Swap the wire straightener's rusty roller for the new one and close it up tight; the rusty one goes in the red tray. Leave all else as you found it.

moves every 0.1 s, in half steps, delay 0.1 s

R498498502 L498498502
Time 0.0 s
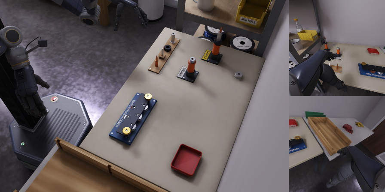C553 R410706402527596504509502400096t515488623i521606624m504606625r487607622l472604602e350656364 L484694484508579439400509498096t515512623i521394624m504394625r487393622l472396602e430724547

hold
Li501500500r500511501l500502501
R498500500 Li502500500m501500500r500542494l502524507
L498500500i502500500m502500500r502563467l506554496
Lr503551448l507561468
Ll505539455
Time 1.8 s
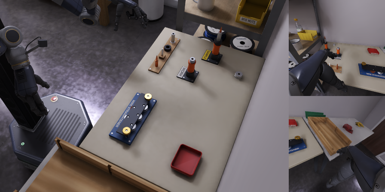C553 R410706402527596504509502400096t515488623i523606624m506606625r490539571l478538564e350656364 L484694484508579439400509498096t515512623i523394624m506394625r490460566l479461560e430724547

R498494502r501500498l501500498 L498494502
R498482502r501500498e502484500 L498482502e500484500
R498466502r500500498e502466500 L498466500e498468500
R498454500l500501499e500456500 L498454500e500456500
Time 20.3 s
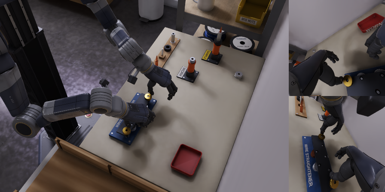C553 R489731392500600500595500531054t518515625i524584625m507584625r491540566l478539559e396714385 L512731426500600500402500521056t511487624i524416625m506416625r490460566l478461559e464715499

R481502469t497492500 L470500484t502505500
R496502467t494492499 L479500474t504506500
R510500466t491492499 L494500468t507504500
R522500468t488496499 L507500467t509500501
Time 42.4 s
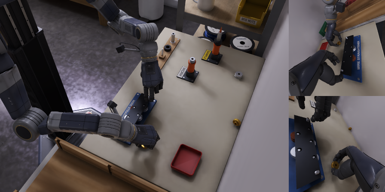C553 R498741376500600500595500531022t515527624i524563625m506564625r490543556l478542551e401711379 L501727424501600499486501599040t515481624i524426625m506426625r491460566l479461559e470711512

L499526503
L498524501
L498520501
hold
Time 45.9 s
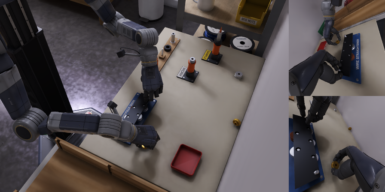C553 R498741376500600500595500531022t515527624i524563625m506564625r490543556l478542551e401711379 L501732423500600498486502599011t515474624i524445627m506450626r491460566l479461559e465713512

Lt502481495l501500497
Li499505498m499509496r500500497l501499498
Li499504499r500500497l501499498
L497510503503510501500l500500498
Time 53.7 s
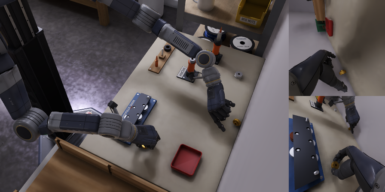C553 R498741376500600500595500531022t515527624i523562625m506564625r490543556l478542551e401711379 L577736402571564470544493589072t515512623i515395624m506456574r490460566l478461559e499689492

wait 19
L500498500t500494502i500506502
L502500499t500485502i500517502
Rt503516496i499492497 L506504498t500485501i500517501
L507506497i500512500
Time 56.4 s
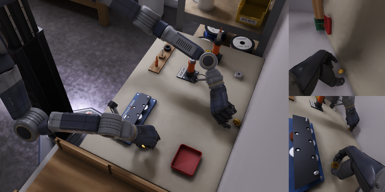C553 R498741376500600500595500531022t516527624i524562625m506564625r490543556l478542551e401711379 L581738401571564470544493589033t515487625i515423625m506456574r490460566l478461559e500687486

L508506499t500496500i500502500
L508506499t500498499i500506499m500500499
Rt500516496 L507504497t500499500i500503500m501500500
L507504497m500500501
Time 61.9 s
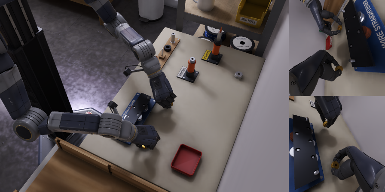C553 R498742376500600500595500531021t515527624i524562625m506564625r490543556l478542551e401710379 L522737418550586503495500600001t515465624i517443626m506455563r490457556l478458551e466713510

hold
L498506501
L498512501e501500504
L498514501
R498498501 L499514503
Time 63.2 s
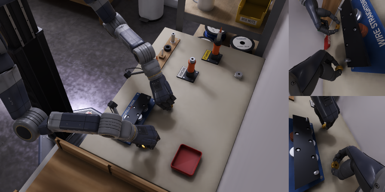C553 R498741376500600500595500531021t515527624i524562625m506564625r490543556l478542551e401711379 L522740418550586503495500600001t517465624i517443626m506455563r490457556l478458551e465713510

Rt502516496i498492498 L498498501
hold
hold
Lt501491497i501509497
Lt499500500i500501500
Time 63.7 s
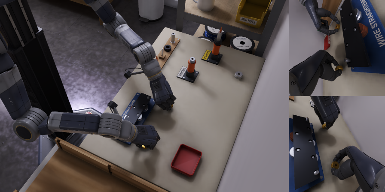C553 R498741376500600500595500531022t515526624i523562625m506564625r490543556l478542551e401711379 L522740418550586503495500600001t517465624i517443626m506455563r490457556l478458551e465713510

Lt500502500i500499500
Lt500502500i500497500
Lt501503500i500496500
Lt500507500i499491500m500500502r500501502l500501501
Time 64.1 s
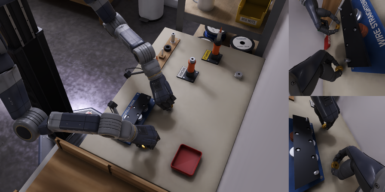C553 R498741376500600500595500531022t515526624i523562625m506564625r490543556l478542551e401711379 L522740418550586503495500600006t517468624i517440626m506455563r490457556l478458551e465713510

Lt499513500i499486500m500503504r500504504l501503503
Lt499510500i499489500m500500505r500501505l500501504
Lt499506500m500501508r500501503l500501503
Lr500499504l500499504
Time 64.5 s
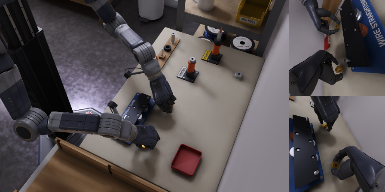C553 R498741376500600500595500531022t515526624i523562625m506564625r490543556l478542551e401711379 L522740418550586503495500600023t516479625i515427626m506456568r490459560l478460555e465713510

Lm500500505l501501504
Lm500500503r500499503l501501504
L497496499r500500502
L498492494
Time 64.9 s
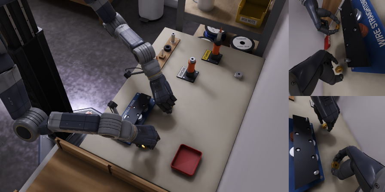C553 R498741376500600500595500531022t515526624i523562625m506564625r490543556l478542551e401711379 L522740418550586503495500600023t515480625i515427626m506457574r490458564l479461559e465713510

L498488490r500501501
L499488487r500501501
L498492484
L498496484r500501501
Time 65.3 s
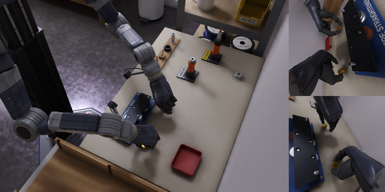C553 R498741376500600500595500531022t515526624i523562625m506564625r490543556l478542551e401711379 L522738415550586503495499600023t515480625i515427626m506457574r490459565l479461559e469712509

L499498486
L500498483
L499498481
L499498481
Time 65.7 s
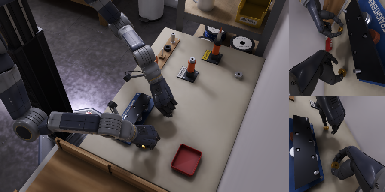C553 R498741376500600500595500531022t515526624i523562625m506564625r490543556l478542551e401711379 L522738412550586503495499600023t515480625i515427626m506457574r490460566l479461559e471711507

L499494486
L497484488
L497472493
L499458498
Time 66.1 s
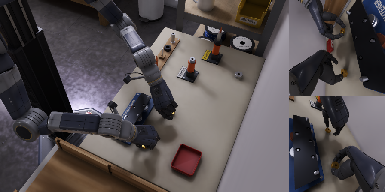C553 R498741376500600500595500531022t515526624i523562625m506564625r490543556l478542551e401711379 L522736408550586503495499600023t515480625i515427626m506457574r490460566l479461559e474710505

Rt500516496i499492497 L501452513498498507500
L506450532498496518500
L512460547498496527500
L513478555497496531500
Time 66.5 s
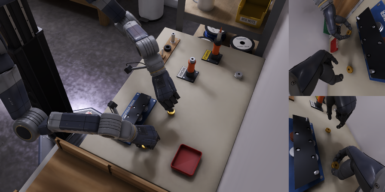C553 R498741376500600500595500531022t514526624i523562625m506564625r490543556l478542551e401711379 L523725414540592503493500600023t515480625i515427626m506457574r490460566l479461559e480706506

L514490559496494534500
L514494559496494534500e508488527
L514496557498494533500
L513496555499494530500
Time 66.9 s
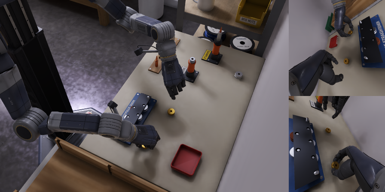C553 R498741376500600500595500531022t514526624i523562625m506564625r490543556l478542551e401711379 L526724427516599501489501599023t515480625i515427626m506457574r490460566l479461559e481705512

L511496545498496527500
L509496533498498518500
Rt503517496 L503498518500498511500
L498500507
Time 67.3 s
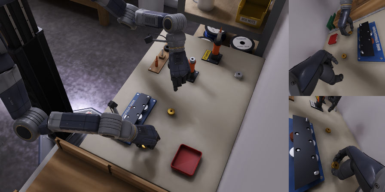C553 R498741376500600500595500531022t514526624i523562625m506564625r490543556l478542551e401711379 L527724434501600500486500599023t515480625i515427626m506457574r490460566l479461559e481704514

hold
hold
Li500498500m500500501
Lt499507501i501490501m499499512
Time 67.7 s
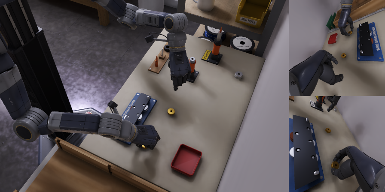C553 R498741376500600500595500531021t515527624i523562625m506564625r490543556l478542551e401711379 L527724434500600500486500599024t515480625i515426626m506457574r490460566l479461559e481703514

Lt499519501i502481501m498487534
Lt500527499i505474499m499456547
Lt500525497i506480498m500442537
Li506487497m502453516
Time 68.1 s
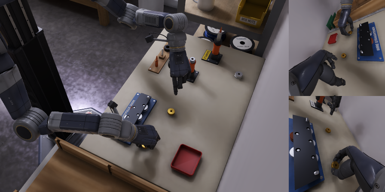C553 R498741376500600500595500531021t515527624i523562625m506564625r490543556l478542551e401711379 L527724434500600500486500599081t515505625i520399626m505419624r490460566l479461559e481703514

Lm502474501
hold
Rt500516496
Rt500509498i499496499m500496499 Lt500487501i500506500m500509500
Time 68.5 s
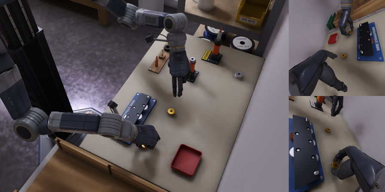C553 R498741376500600500595500531022t515527624i523562625m506564625r490543556l478542551e401711379 L527724434500600500486500599096t515512623i523397625m507394625r490460566l479461559e481703514

Rt500501500i500499500m500499500 Lt500483501i500511500m500513500
Rt501499500i500501500m500501500 Lt500484501m500513500
Rt501498500i500503500m500503500 Lt500487500i501510499m500513500
Rt500497500i500504500m500504500 Lt500486500i500512500m500512500
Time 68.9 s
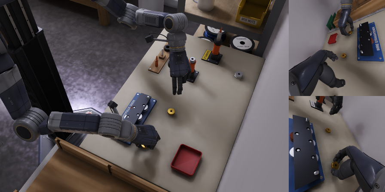C553 R498741376500600500595500531026t516524625i524564625m506566625r490543556l478542551e401711379 L527724434500600500486500599069t515494624i523409625m507409625r490460566l479461559e481703514

Rt500494500i500508500m500507500r500499502l500499501 L498498501t500487500i500513500m500512500
Rt500487499i500516500m500515500r500499504l501498503 Lt500490500i500513500m500512500
Ri500515500r500498507l501498505 Lt500498500i500505500m500505500
Rt500492500m500509500 Lt500499500i500505500m500505500
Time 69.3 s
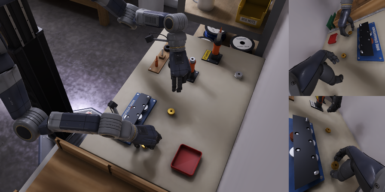C553 R498741376500600500595500531051t516514624i524579625m507579625r490541560l479540554e401711379 L527724434500600500486500599042t515481624i524424625m506424625r490460566l479461559e481703514

Rr500500503 Li500501500m500501500
Rr500500502l500500502 Lt501494499i500504499m500503499r500500498l500500499
Rr500500502 Lt500499500i500501500m500501500r499500500l500499500
Rr500500502l500500502 Lt501493499i500504500m500504500r500500499l500500499
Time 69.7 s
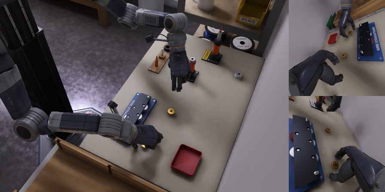C553 R498741376500600500595500531057t515510625i524582625m507582625r490541564l478539557e401711379 L527724434500600500486500599037t515478624i524427625m506426624r490460565l479461559e481703514

Rr500500502l500500502 Lt500499500i500499500m500500501r500500501l500500501
Lt500502500i500499500m500500501
R498496501
R498490501
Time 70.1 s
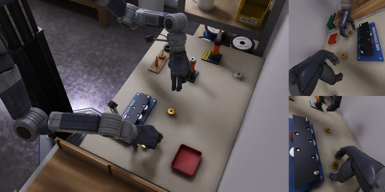C553 R498741376500600500595500531057t515510625i524582625m507582625r490541566l478539559e401711379 L527724434500600500486500599037t515479624i524427625m506426626r490460566l478461560e481703514

R498476501
R497464503499506498500
R495456509499518496500
R490456519499528498500
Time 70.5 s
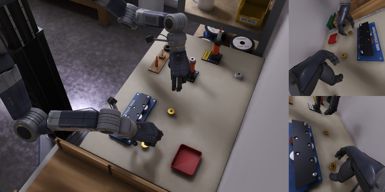C553 R498734377501600500597499525057t515510625i524582625m507582625r490541566l478539559e401711379 L527724434500600500486500599038t515480624i524427625m506426626r490460566l478461560e481703514

R485460534499532498500
R483468545499532498500
R481476550499532496500
R480484553500532496500
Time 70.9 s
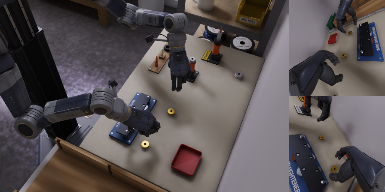C553 R495727386503600498600497500057t515510625i524582625m507582625r490541566l478539559e399713385 L527724434500600500486500599038t515480624i524427625m506426626r490460566l478461560e481703514

R478490554501534497500
R478494554499534498500
R481496555499532498500
R481502555501532497500
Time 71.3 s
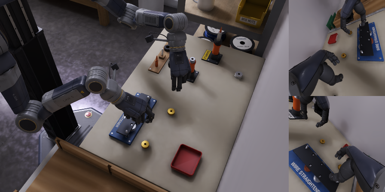C553 R491726398504600497597495475057t515510625i524582625m507582625r490541566l478539559e397716391 L527724434500600500486500599038t515480624i524427625m506426626r490460566l478461560e481703514

R479510551500532496500
R482520541500528496500
R490532523501520497500
R495538509
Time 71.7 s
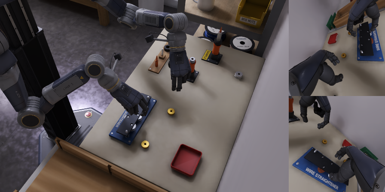C553 R488730406507600497589493456057t515510625i524582625m507582625r490541566l478539559e395717396 L527724434500600500486500599038t515480624i524427625m506426626r490460566l478461560e481703514

R498534501500502500500
R499524498
R497510499
hold
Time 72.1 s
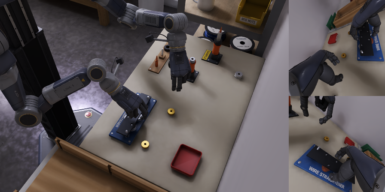C553 R488736406506600497589493455057t515510625i524582625m507582625r490541566l478539559e392718397 L527724434500600500486500599038t515480624i524427625m506426626r490460566l478461560e481703514

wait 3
Rt500503500i500497500m500497500
Rt500505500i500495500m500495500
hold
Rt500504500i500495500m500495500
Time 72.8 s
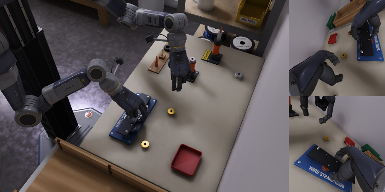C553 R488736406506600497589493455049t516514625i524578625m507578625r490541566l478539559e392718397 L527724434500600500486500599038t515480624i524427625m506426626r490460566l478461560e481703514

Rt499504500i500495500m500495500
Rt499504500m499500500
Rt499500500i500501500m500501500
Rt501510499i500496500m500494499r500500499
Rt502522495i499489498m500488497r500500497l501500498
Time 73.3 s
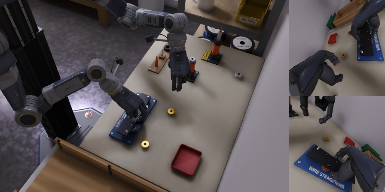C553 R488736406506600496589493455045t515517625i524576625m506578626r490541565l478539559e392718397 L527724434500600500486500599038t515480624i524427625m506426626r490460566l478461560e481703514

Rt503531491i498484497m499483495
Rt502529492r500500497l501501497
R496496501t502530491i498482496m500481494r500500497
R498490501l501500498
